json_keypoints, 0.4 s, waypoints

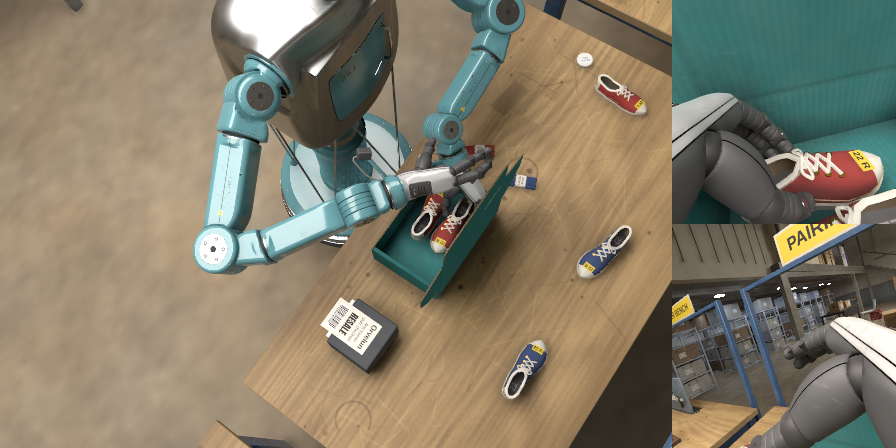R 451 -101 1176, -3 94 -35, 93 15 34, 96, tips 15 -12 123, 21 106 124, 4 106 125. L 476 -112 836, 7 -54 -84, -99 -12 0, 41, tips 15 -19 124, 21 -75 125, 4 -75 126. Base. Camera 704 -594 2398, -28 19 -94, 80 59 -12
{"right": {"points": [453.9, -213.9, 1217.4, 396.9, -110.4, 1155.8, 504.4, -92.5, 1195.6], "thumb": [15.0, -12.0, 123.1], "index": [21.2, 105.6, 124.3], "middle": [4.0, 106.3, 125.3]}, "left": {"points": [467.9, -46.5, 936.5, 445.7, -115.3, 836.1, 505.9, -107.9, 836.0], "thumb": [15.1, -18.9, 124.0], "index": [20.6, -74.7, 125.0], "middle": [3.8, -74.6, 125.5]}, "base": [0.0, 0.0, 0.000]}

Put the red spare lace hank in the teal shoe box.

{"right": {"points": [458.3, -207.6, 1191.2, 389.6, -99.5, 1154.2, 503.2, -83.7, 1171.4]}, "left": {"points": [466.3, -40.0, 1002.5, 444.1, -108.5, 901.7, 504.5, -101.0, 901.8], "thumb": [14.9, -19.1, 124.0], "index": [20.6, -74.8, 125.0], "middle": [3.8, -74.5, 125.6]}}
